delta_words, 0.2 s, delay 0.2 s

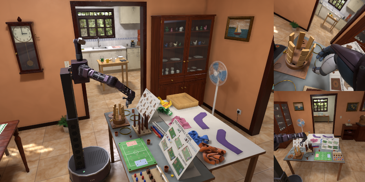R -118 883 1729, -19 98 -4, -13 1 99, 27, tips 13 19 104, 20 59 105, 5 59 105, -9 34 56, -18 33 50. Base. Camera 1127, -1 38 93, 100 2 0

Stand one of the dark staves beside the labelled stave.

R right 33 down 19 near 21 tipaway 1 cw 36 tipleft 2 open 1t500500500m500500499r500500500l500500501 B500500500
